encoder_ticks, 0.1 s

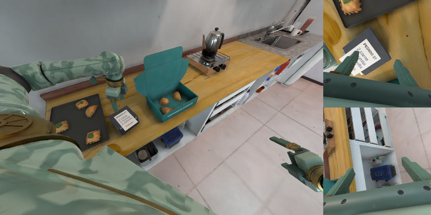R joints 12 73 -31 126 45 -50 -67, 453 -318 107, 71 20 -67, -38 -70 -61, 110. L joints 58 79 -61 121 123 -121 15, 335 403 144, -12 12 -99, 91 40 -6, 82. Torso joints 419. Base. Head 28 50. Camera 108 36 552, 57 30 -77, 47 -88 0
2181,2883,1690,3485,2556,1481,1282,110,2713,2944,1354,3420,3442,669,2223,82,419,0,0,2048,2367,2616

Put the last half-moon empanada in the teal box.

2181,2883,1690,3485,2555,1481,1282,110,2699,2974,1349,3384,3447,693,2252,82,419,0,0,2048,2366,2616
